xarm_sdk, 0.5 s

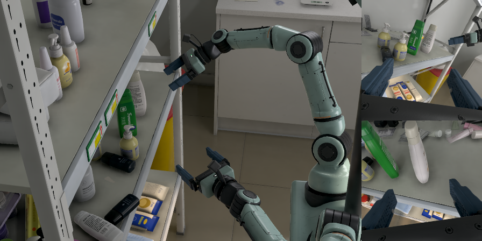R 529 -368 134, 77 31 -56, 37 -93 0, 92. L 375 47 133, 69 -72 -7, -71 -69 14, 94. Camera 201 1121 1112, 15 -78 -61, -98 -18 -2
right.set_servo_cartesian([528.6, -367.8, 134.2, -179.6, -56.3, 21.5])
right.set_gripper_position(836)
left.set_servo_cartesian([375.3, 47.1, 133.3, 115.8, -81.3, 18.0])
left.set_gripper_position(850)

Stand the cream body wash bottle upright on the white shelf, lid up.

right.set_servo_cartesian([526.2, -369.2, 134.4, -179.4, -56.1, 21.6])
left.set_servo_cartesian([375.5, 47.0, 133.2, 116.0, -81.3, 17.9])
